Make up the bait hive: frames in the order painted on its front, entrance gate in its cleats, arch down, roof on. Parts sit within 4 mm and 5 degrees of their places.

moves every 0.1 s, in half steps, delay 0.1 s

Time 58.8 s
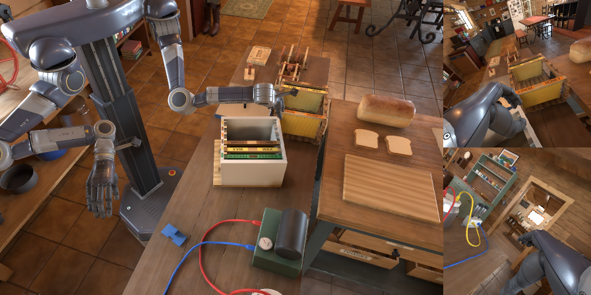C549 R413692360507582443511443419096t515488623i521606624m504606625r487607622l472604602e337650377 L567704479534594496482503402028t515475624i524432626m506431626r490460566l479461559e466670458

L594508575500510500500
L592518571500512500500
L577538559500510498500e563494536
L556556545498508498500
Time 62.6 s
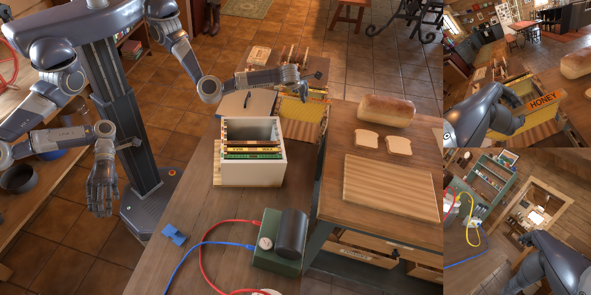C549 R413692360507582443511443419096t515488623i521606624m504606625r487607622l472604602e337650377 L590698497534594493472503404015t515469624i523439625m506438626r490459557l479459552e488663466

L450408471500494500500e475472466
L416442450500490500500e444494457
L397470439500488500500r500498499e423512459
L391488436500486500500e417520466
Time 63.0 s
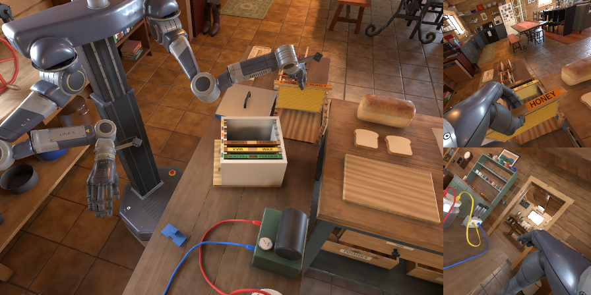C549 R413692360507582443511443419096t515488623i521606624m504606625r487607622l472604602e337650377 L580679491534594495476503403015t515469624i523439625m505438626r490458556l478458551e482657458

L389498436500486500500e414522474
L391500438500486500500e413520480
L393500438500486502500e417516486
L393500438500488502500e422512491
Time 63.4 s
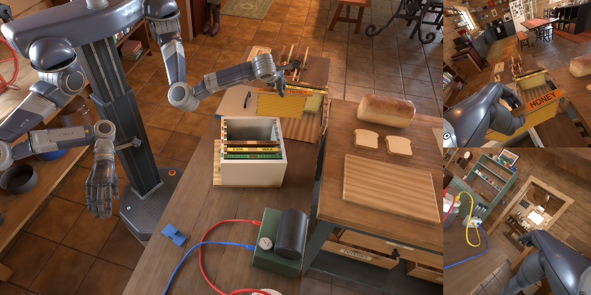C549 R413692360507582443511443419096t515488623i521606624m504606625r487607622l472604602e337650377 L556678476535594498486503401015t515469624i523439625m505439625r490457556l478458550e462662452

L399502443500488500500e426510495
L410506450500488500500e438508500
L435518464500492502500e457510504
L462526480500494502500e473512508
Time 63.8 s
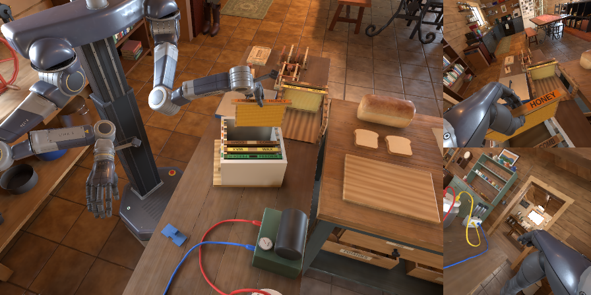C549 R413692360507582443511443419096t515488623i521606624m504606625r487607622l472604602e337650377 L535679463535594500495502400015t515469624i523439625m505439625r490457556l478458550e446664451

L482520494e488508505
Le498502502
hold
hold
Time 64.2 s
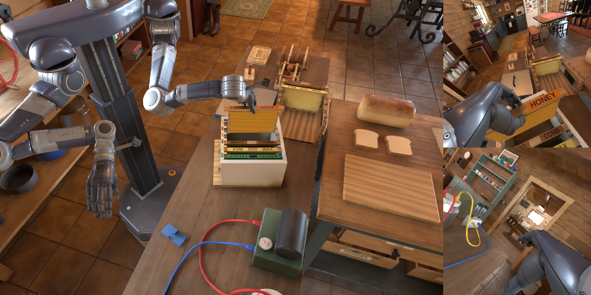C549 R413692360507582443511443419096t515488623i521606624m504606625r487607622l472604602e337650377 L529683460534594501498502400015t515469624i523439625m505439625r490457556l478458550e442667452

L500514502500502500500
L500532504
L500550504500502500500
L500562504e488526517
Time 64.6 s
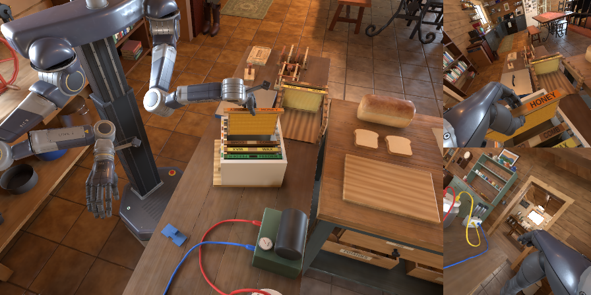C549 R413692360507582443511443419096t515488623i521606624m504606625r487607622l472604602e337650377 L529687460534594501497502400015t515469624i523439625m505439625r490457556l478458550e441669453

L500574504e488528519
L500580504e492530523
L500580504e494528524
L498578504e496524522
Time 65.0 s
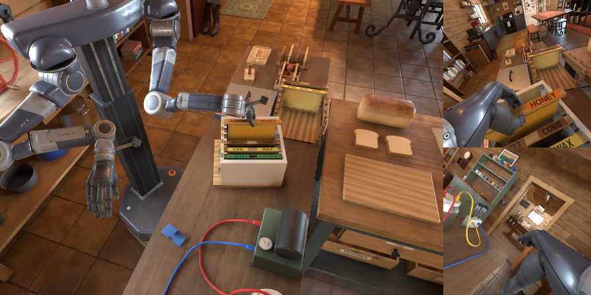C549 R413692360507582443511443419096t515488623i521606624m504606625r487607622l472604602e337650377 L530704460534594501497502400015t515469624i523439625m505439625r490457556l478458550e439675458

L498566504e498520518
L498552502e501516514
L498538502t502474490e501510508
L500524504e502504504
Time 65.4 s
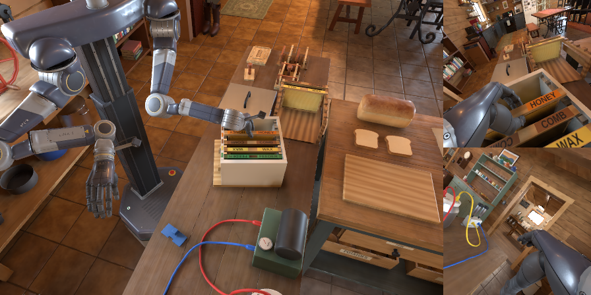C549 R413692360507582443511443419096t515488623i521606624m504606625r487607622l472604602e337650377 L530720460534594501497502400015t515469624i523439625m505439625r490457556l478458550e439680462

L500508504
hold
hold
hold
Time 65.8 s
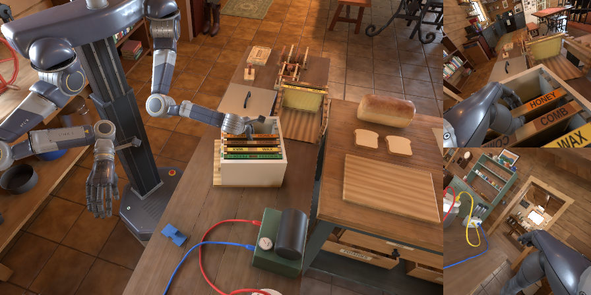C549 R413692360507582443511443419096t515488623i521606624m504606625r487607622l472604602e337650377 L530723460534594501497502400015t515469624i523440625m505439625r490457556l478458550e439681463

hold
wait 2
L500498504t501486496i499506498m500507497
L500500504t499500500i500501500m500501500
Lt500501500i500498500m500499500
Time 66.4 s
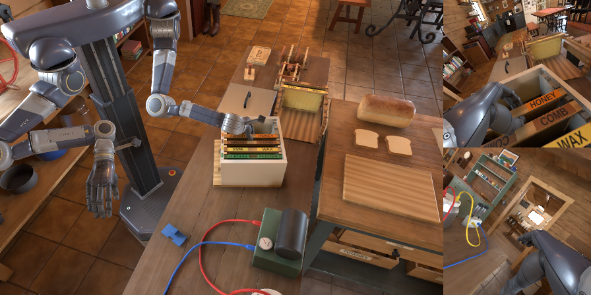C549 R413692360507582443511443419096t515488623i521606624m504606625r487607622l472604602e337650377 L530723460534594501497502400016t515470624i523439625m505438626r490457556l478458550e439681463

L498496502t500502500i500497500m500497500
L498492502t500503500i500496500m500496500
L500486502t500504500i500495500m500495500r500501502l500501501
L500472502r500504504l501502505
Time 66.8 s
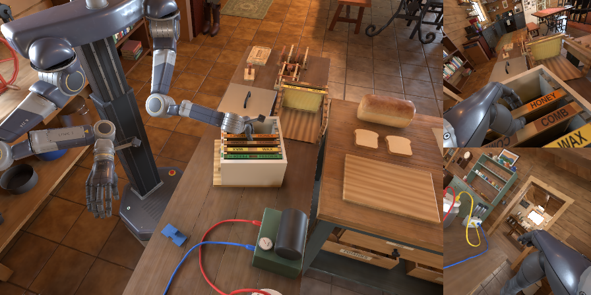C549 R413692360507582443511443419096t515488623i521606624m504606625r487607622l472604602e337650377 L530722460534594501497502400024t514473624i523435625m505434626r490457556l478458551e439681463

L501454506m501498500r500501505l500501504
L509432515r500501503l501502504
L521420530500502498500r500499504l500501504e512478481
L545442556500504498500l501501504e527486486
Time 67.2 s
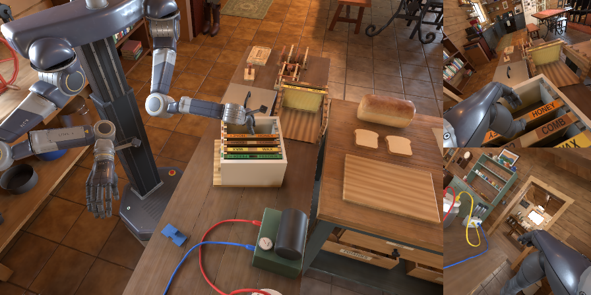C549 R413692360507582443511443419096t515488623i521606624m504606625r487607622l472604602e337650377 L532708463534594500496502400028t514475624i523432625m506432626r490459561l479461556e440677460

L567472584500506500500r500499503e544500498
L576492597500508500500i501499501r500500502e556506507
L577498599500508500500l500500501e559506509
L578500597500508500500r500501501e565502510
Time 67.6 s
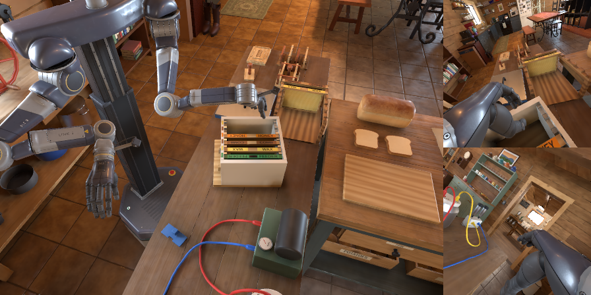C549 R413692360507582443511443419096t515488623i521606624m504606625r487607622l472604602e337650377 L546704480534594499491502400028t514475624i524432625m506432626r490459564l479461559e448677460

L576500597500506498500r500501501e569498512
L576498595500506498500e573494517
L576500595502508498500e578492521
L578500595500508498500r500500501e580488525
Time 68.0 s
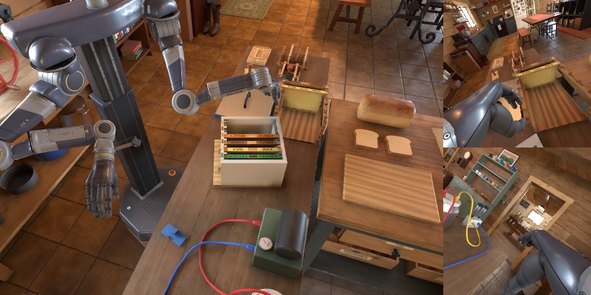C549 R413692360507582443511443419096t515488623i521606624m504606625r487607622l472604602e337650377 L563704501534594498486502401028t514475624i524431626m506432626r490460565l479461559e464677462

L578500597500508498500e583484532
L578500597500508498500e585480540
L578500595500508498500e584476548
L578498595500508498500e583472556
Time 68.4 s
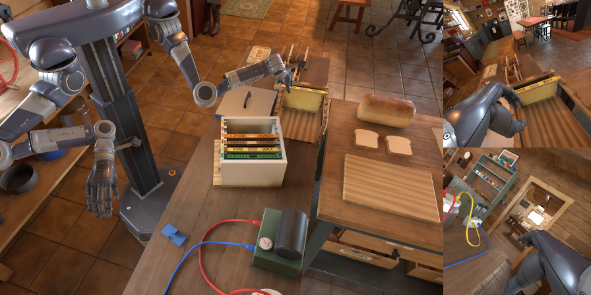C549 R413692360507582443511443419096t515488623i521606624m504606625r487607622l472604602e337650377 L580704522534594496480503402028t514475624i524431626m506432626r490460566l479461559e482673469

L576500595500506498500e581470563
L576504595500506498500e578470573
L576510591500508498500e571470585
L565530578500506498500e554478587
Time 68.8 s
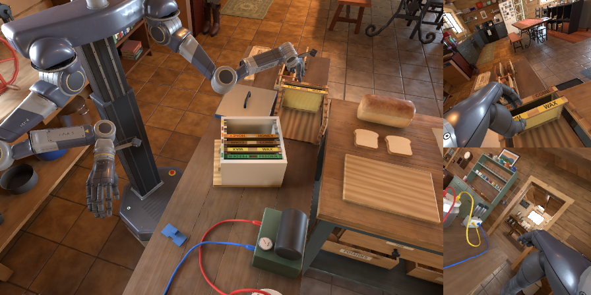C549 R413692360507582443511443419096t515488623i521606624m504606625r487607622l472604602e337650377 L597705543533594495475503403028t514475624i524431626m506432626r490460566l479461559e501666483

L551548563500504498500
L531554537500504498500
L511548513
L500530498
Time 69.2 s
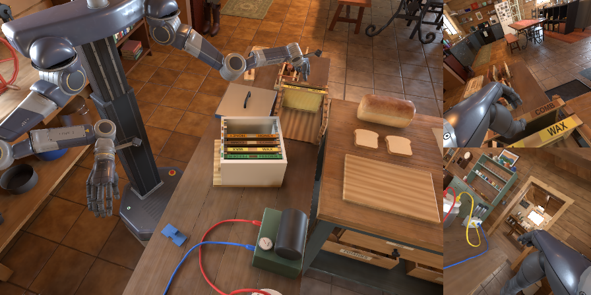C549 R413691361507582443511443419096t515488623i521606624m504606625r487607622l472604602e337650377 L607715555533594493472503404028t514475624i524431626m506432626r490460566l479461559e509663501

L498508496
hold
hold
hold
hold
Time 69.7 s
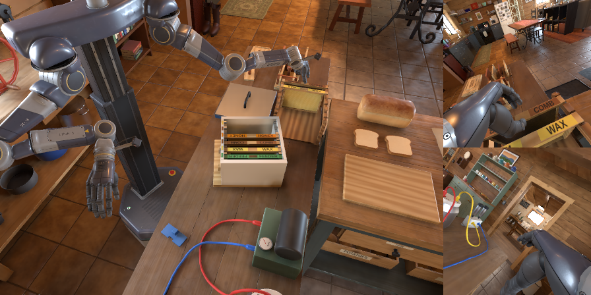C549 R413692360507582443511443419096t515488623i521606624m504606625r487607622l472604602e337650377 L607717555534594494472504404028t514475624i524431626m506432626r490460566l479461559e509665503

hold
L496500498
hold
hold
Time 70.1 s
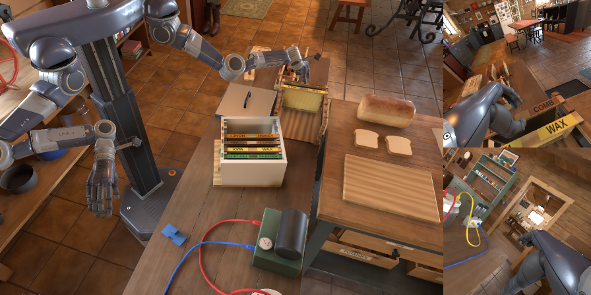C549 R413692360507582443511443419096t515488623i521606624m504606625r487607622l472604602e337650377 L607718554534594494472504404028t514475624i524431626m506432626r490460566l479461559e509665502

hold
L496514502t501502500i500498500m500497500
L496532502
L498534502
L498526502
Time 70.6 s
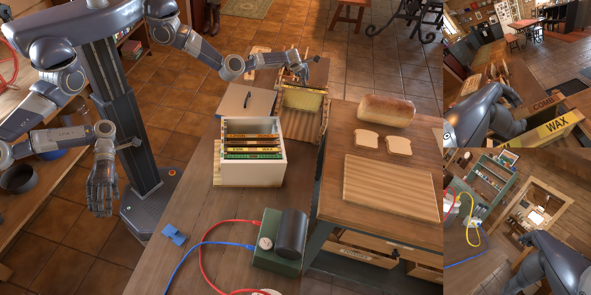C549 R413692360507582443511443419096t515488623i521606624m504606625r487607622l472604602e337650377 L607721554534594493472503404031t515477624i524430626m506430626r490460566l479461559e509666504

hold
L496502502
hold
hold
